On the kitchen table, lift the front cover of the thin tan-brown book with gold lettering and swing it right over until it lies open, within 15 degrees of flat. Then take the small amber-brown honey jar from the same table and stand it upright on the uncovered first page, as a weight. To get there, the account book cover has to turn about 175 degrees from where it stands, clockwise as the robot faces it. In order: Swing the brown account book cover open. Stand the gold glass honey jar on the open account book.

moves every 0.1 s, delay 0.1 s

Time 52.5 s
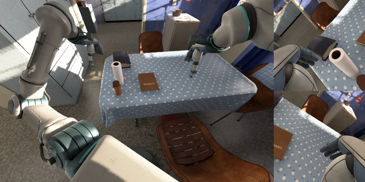C552 R559565336500600500517500599093t515490622i521603619m504605623r487605619l472601598e587518230 L448572362500600500483500401093t515510622i521397619m504395623r487394619l472398598e394582295

hold
Re507506503
Re517515507
R500501500e523522511
Re522525512
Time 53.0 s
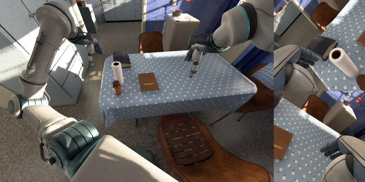C552 R559565336500600501517500599093t515490622i521603619m504605623r487605619l472601598e591521231 L448572362500600500483500401093t515510622i521397619m504395623r487394619l472398598e394582295

Re520527513
Re517527514
Re515527515
R499501501e512527515
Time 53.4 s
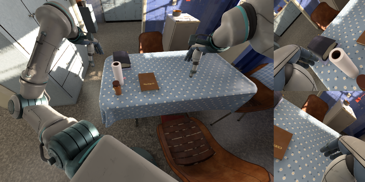C552 R559565336499600501517499599093t515490622i521603619m504605623r487605619l472601598e599532237 L448572362500600500483500401093t515510622i521397619m504395623r487394619l472398598e394582295

Re510528516
Re508528516
R495504503501500500500t500510500i500491503m500489500r500489500l500493504e504524516
R485511511503502500500t500512500i500489503m500488500r500488500l500492504e497516517
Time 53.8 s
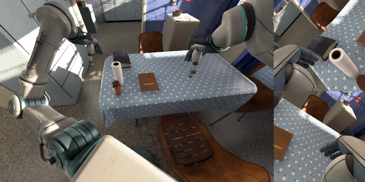C552 R559566337499600501517499599093t515491622i521603619m504605623r487605620l472601599e604544243 L448572362500600500483500401093t515510622i521397619m504395623r487394619l472398598e394582295

R477519518505504501500t500511500i500489503m500489500r500490499l501491504
R471527521508506502500t500511500i500489502m500488500r500490499l501491503
R470533521510507502500t500511500i500490501m500488500r500488500
R471536521510507502500t500509500i500488500m500488500r500488500l500495502
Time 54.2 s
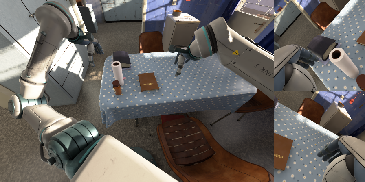C552 R549575345498599510525491596067t515506622i521588623m504588623r488589619l472589604e602550251 L448572362500600500483500401093t515510622i521397619m504395623r487394619l472398598e394582295

R473537520511507502500t500507500i500497500m500495500r500495500l500497501
R472539520512507501500t500505500i500497500m500496500r500496500l500495502e488521521
R473539519512507501500t500499500i500498500l500494502
R473540519512508501500t501509498i500489499m500494499
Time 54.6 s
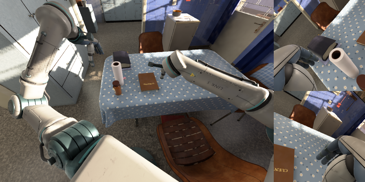C552 R537592354497596527535476590050t515515622i521580623m504579623r488580619l472583606e597558260 L448572362500600500483500401093t515510622i521397619m504395623r487394619l472398598e394582295

R474540518513508500500t500502500i500498500m500499500
R474540518513507500500t500508499i500497500m500498500
R475540518512506499500t499498500i500504500m500502500e470523522
R475541518511506499500t500498500
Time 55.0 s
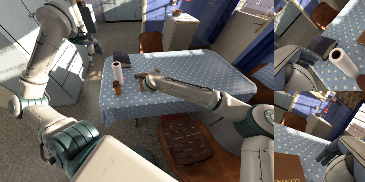C552 R525609363501590544545460580040t515521622i521575623m504576623r488579619l472580607e587565270 L448572362500600500483500401093t515510622i521397619m504395623r487394619l472398598e394582295

R475542518511506499500
R477540517510505498500
R478537515508504498500e464531511
R482533513506504498500e467532507
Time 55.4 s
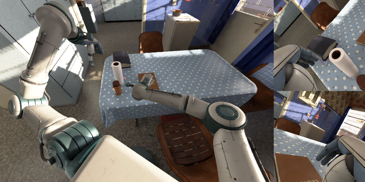C552 R515626371507582556550448570045t515518622i521578623m504578623r488579619l472580607e571576278 L448572362500600500483500401093t515510622i521397619m504395623r487394619l472398598e394582295

R486528511505503499500
R490522509
R494514506
R497507502
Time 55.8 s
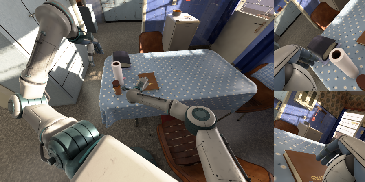C552 R509637376510579560552444565045t515518622i521578623m504578623r488579619l472580607e559586280 L448571362500600500483500401093t515510622i521397619m504395623r487394619l472398598e394581295

hold
R501500500
hold
hold
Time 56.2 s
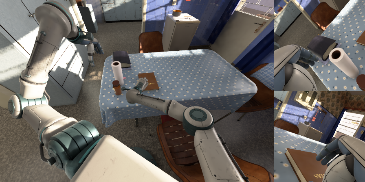C552 R509638376510579560552444565045t515518622i521578623m504578623r488579619l472580607e557587280 L448571362500600500483500401093t515510622i521397619m504395623r487394619l472398598e394581295

R502508499 Lt500496500i500503501m500504500r500504500l500502501
R504516497 Lt500490502i500505502m500503501
R505516497 Lt500497500i500503501m500503500l500502501
R505510499 Lt500487501i500506501m500504500
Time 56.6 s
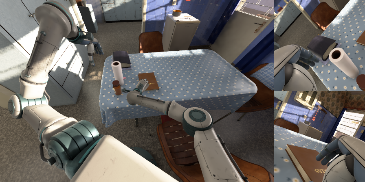C552 R510642376510579560552444565045t515518622i521578623m504578623r488579619l472580607e557589280 L448571362500600500483500401090t515504623i521400620m504398623r488398619l472400599e394581295

R506504501 Lt500503499i500499500m500501500
R506501501 Lm500499500
R504497500499500500500
R503494501499501501500
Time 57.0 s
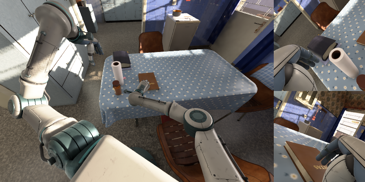C552 R512644376510579560552444565046t516517622i521578623m504578623r488579619l472580607e558590279 L448571362500600500483500401090t515504622i521400620m504399623r488398619l472401600e394581295

R503492501498502502500t499500500
R503491501497503503500
R504488501497503504500
R505486501496504505500t499501500
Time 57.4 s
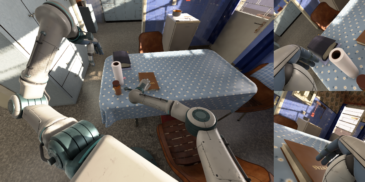C552 R513640376509581557556448565047t516516622i521578623m504578623r488579619l472580607e560588280 L448571362500600500483500401092t515506622i521400620m504399623r488398619l472401600e394581295

R508483501495505506500t499502500
R511480501495506508500t499502500e510493499
R516476502494508510500e512493498
R521474502493509512500t499501500
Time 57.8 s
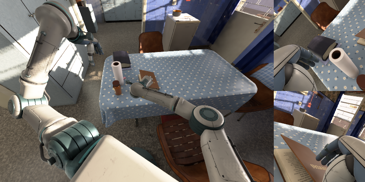C552 R517633376504586551566460563046t515517622i521578623m504578623r488579619l472580607e563585280 L448572362500600500483500401092t515506622i521400620m504399623r488398619l472401600e394582295

R527473503493509513500
R531474503493510513500
R534477503494511514500
R536480503495511515500
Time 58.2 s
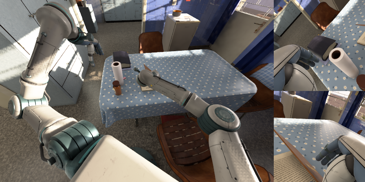C552 R529622377493591542581481556045t514518622i521578623m504578623r488579619l472580607e570580278 L448572362500600500483500401092t515506622i521400620m504399623r488398619l472401600e394582295

R537484503495510514500t501500500
R538488502496511514500t501499500
R534492502497511514500e514504493
R530495502497511514500
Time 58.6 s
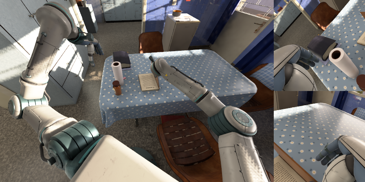C552 R544615378479590538591503542046t515517622i521578623m504578623r488579619l472580607e578578275 L448572362500600500483500401092t515506622i521400620m504399623r488398619l472401600e394582295

R527498501497511515500
R526499502498512515500
R529503503499512514500
R530509503500511514500 L501498500500501500500
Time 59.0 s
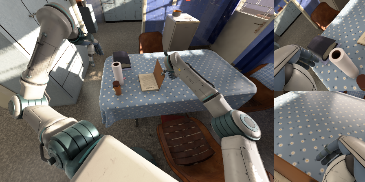C552 R556614379466585540593525525046t515517622i521578623m504578623r488579619l472580607e582580273 L448572362500600500483500401092t515506622i521400620m504399623r488398619l472401600e394582295

R534517504501512514500 L502486500500505502500
R535524504501512514500 L504472500501511503500
R531529504501511513500 L508466501501515504500
R527531503502511513500 L511468501502517505500
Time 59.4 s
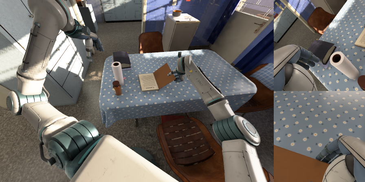C552 R570623381456577547589545509046t515517622i521578623m504578623r488579619l472580607e585586271 L449564362497600501472500404092t515506622i521400620m504399623r487398619l472401600e395578297

R521530503502510511500e500521495 L515486502502518505500
R517528502502509509500 L519508502502518504500
R511524501502508508500 L516523502503518504500
R508520501502507507500 L511530501503518504500
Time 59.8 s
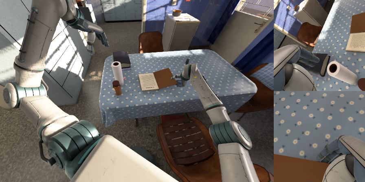C552 R578634382452568555581559498046t515517622i521578623m504578623r488579619l472580607e585594269 L456561363490599505447499415092t515506622i521400620m504399623r487398619l472401600e397571300

R507516500501505505500 L508532500503518504500
R506511500501504504500 L507532500503518503500
R509505501 L506532500504518503500
R513498502 L505532500504518503500
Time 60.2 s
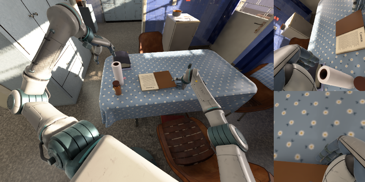C552 R582641382451563560576565493046t515517622i521578623m504578623r488579619l472580607e585597268 L459575364487598513426499433092t515506622i521400620m504399623r487398619l472401600e395578297

R513490502500500500500 L504532499504518503500
R509485501 L503532499504518502500
R505482500 L503533499504518502500
R502480500 L503534500505517502500
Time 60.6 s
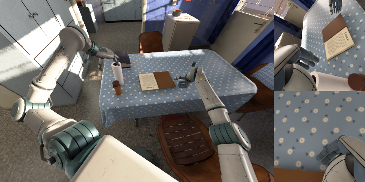C552 R586636383451563560575565493046t515517622i521578623m504578623r488579619l472580607e585595268 L461589364488597523411499455092t515506622i521400620m504399623r487398619l472401600e393587293

R500477500 L503536500505517502500
R500474500 L503536500505517501500
R500473500 L502535499504516501500
R500475500 L501532500503513501500
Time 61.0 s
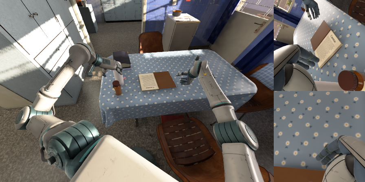C552 R587625383451563560576565493046t515517622i521578623m504578623r488579619l472580607e587590269 L462604364493594532402499479092t515506622i521400620m504399623r487398619l472401600e393595287

R500479500 L501528500502508500500
R500484500e498496502 L501523500501504500500
R500490501e498497501 L501513500
Re498499502
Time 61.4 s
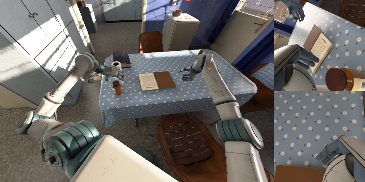C552 R587617383451563560576565494046t515517622i521578623m504578623r488579619l472580607e587586269 L463616364496594535400499490092t515506622i521400620m504399623r487398619l472401600e393600283

L500500500
hold
L500502499t500495500i500505502m500505500r500506500l500501501
L501513497t500488500i500511503m500511500r500512500l500506503
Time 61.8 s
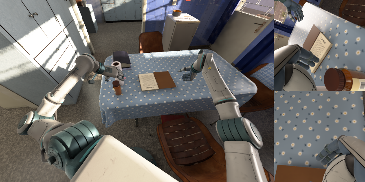C552 R587617383451563560576565494046t515517622i521578623m504578623r488579619l472580607e587586270 L463616364496594535400499490091t515506622i521400620m504399623r487399619l472401600e393600283

L502524495i500511503m500511500r500512500
L502528497t500489500i500512502m500511500r500511500l500508503e503514490
L501527499t500491500i500512501m500511500r500512500l500507503
L500523500t500492500i500510500m500512500r500512500l500506502
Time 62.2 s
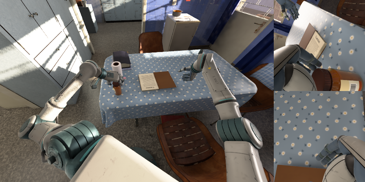C552 R587617383451563560576565494046t515517622i521578623m504578623r488579619l472580607e587586270 L463626362496594535400499490063t515492622i521415623m504413623r488414620l472409603e394604280

L500518500t500494500i500507500m500512500r500512500l500506502
L500510500t500503500i500495500r500502500l501509502
Lt501489499i499501500m500502499
Lt502472494i499511499m500505497l500504501
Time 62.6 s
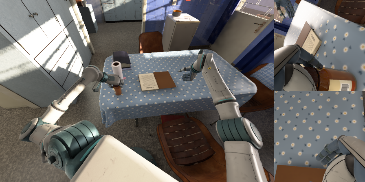C552 R587617383451563560576565494046t515517622i521578623m504578623r488579619l472580607e587586270 L463632362496593535400499490055t515491622i521418624m504423624r488424620l473418606e394607278

Lt503461489i499519498m500509497
Lt503466490i500518498m501512497
Lt503464488i500524496m501519496r500505500l500505501
hold
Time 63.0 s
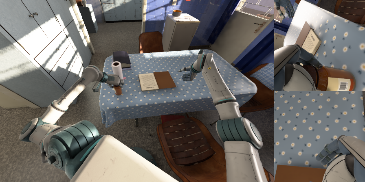C552 R587617383451563560576565494046t515517622i521578623m504578623r488579619l472580607e587586270 L463632362495594535400499490050t515484622i521419623m504420623r488423620l472421607e394607278

hold
Lt504463487m501517496
hold
L501499501
L505492502
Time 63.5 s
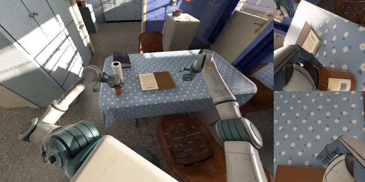C552 R587617383451563560576565494046t515517622i521578623m504578623r488579619l472580607e587586270 L463632362495593535400499490049t515485622i522420623m504421623r488427620l472425608e394607278

L510483505
L521477511501498500500
L533476515500495500500
L540479518500493500500
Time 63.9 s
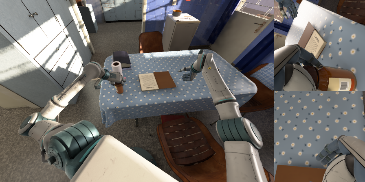C552 R587617383451563560576565494046t515517622i521578623m504578623r488579619l472580607e587586270 L468627365495593535401499489049t517485622i522420623m504421623r488427620l472425608e394601284

L543483521501491499500
L544487522501490499500
R500500499 L544490523500489500500
L544492523501489500500
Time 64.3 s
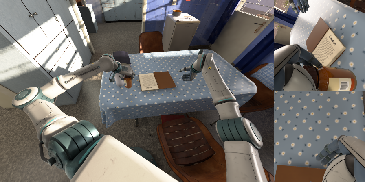C552 R587617383451563560576565493046t515517622i521578623m504578623r488579619l472580607e587586269 L486620373491594534403499477049t517485622i522420623m504421623r488427620l472425608e398577302

L545494522501489499500
L546496523501490499500t501463487m500518495
L545498523501490499500
L541501520501492499500
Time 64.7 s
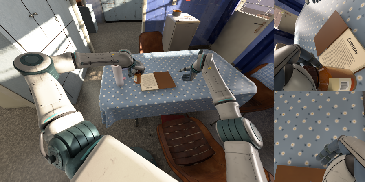C552 R587617383451563560576565493046t515517622i521578623m504578623r488579619l472580607e587586269 L506619383485594532408498461049t516485622i522420623m504421623r488427620l472425608e418551316

L537503518501494499500
L530504515501496499500e536498513
L524506512e527503510
L516508508501499500500e520505508
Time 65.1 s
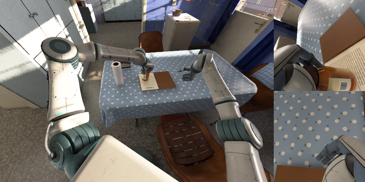C552 R587617383451563560576565493046t515517622i521578623m504578623r488579619l472580607e587586269 L522621391482594530412498453049t516485622i522420623m504421623r488427620l472425608e437545323

L510508505
L505504502
hold
hold
